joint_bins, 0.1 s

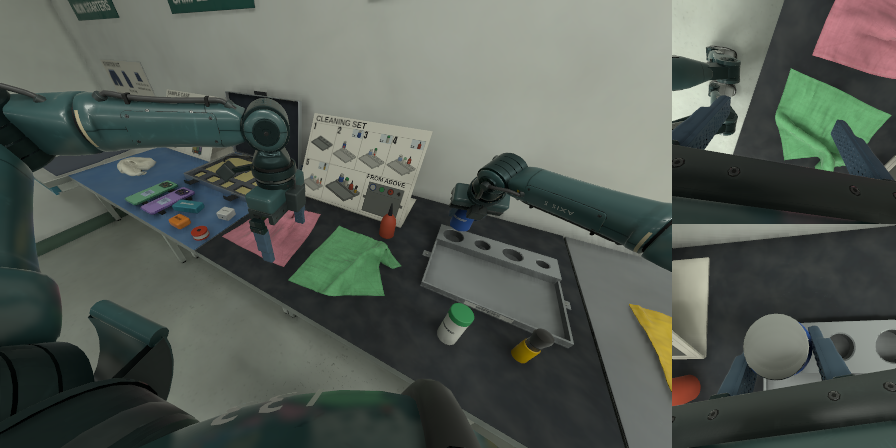R joints 89 20 -95 64 -114 62 50, 692 -128 106, 55 -1 -84, 1 -100 1, 52. L joints 120 58 -113 119 106 -87 -33, 385 242 173, -1 1 -100, 100 0 -1, 110. Torso joints 339. Base. Camera 109 30 477, 72 27 -64, 35 -94 0

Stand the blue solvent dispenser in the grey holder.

128 130 128 129 128 128 129 107 128 128 128 128 128 128 128 255 128 128 128 128
